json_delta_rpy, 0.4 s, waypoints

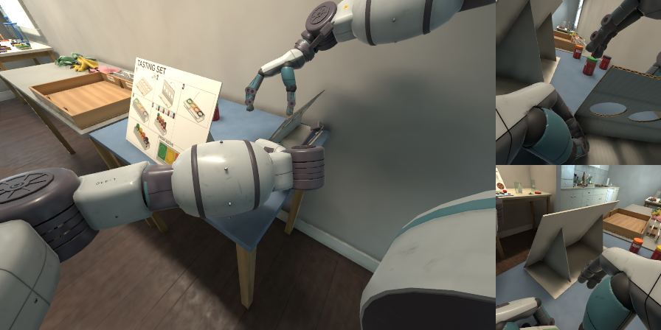R 613 -455 161, -23 33 -92, 82 57 0, 104, tips 21 -3 153, 30 121 155, 6 122 155. L 561 -435 17, 31 -66 -68, -91 -42 -1, 0, tips 27 -51 152, 26 -66 154, 9 -56 79. Base. Head -40 42. Camera 242 -52 408, 57 -48 -67, -64 -77 0

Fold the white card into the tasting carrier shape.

{"right": {"position": {"x": -37.5, "y": -26.7, "z": -46.2}, "rotation": {"roll": -4.1, "pitch": 8.1, "yaw": -14.8}, "grip": 0.92, "thumb": {"thumb_x": 1.8, "thumb_y": -4.8, "thumb_z": 0.0}, "index": {"index_x": -0.1, "index_y": -0.1, "index_z": 0.2}, "middle": {"middle_x": 0.0, "middle_y": 0.0, "middle_z": 0.1}}, "left": {"position": {"x": 1.3, "y": -2.5, "z": -15.1}, "rotation": {"roll": 1.1, "pitch": 1.2, "yaw": -0.5}, "thumb": {"thumb_x": -5.0, "thumb_y": -1.7, "thumb_z": -0.5}, "index": {"index_x": -1.0, "index_y": -0.3, "index_z": 0.0}, "middle": {"middle_x": 0.0, "middle_y": 0.0, "middle_z": -0.1}}, "base": {"forward": 0.1, "left": -0.2, "turn_left": 0.0}}
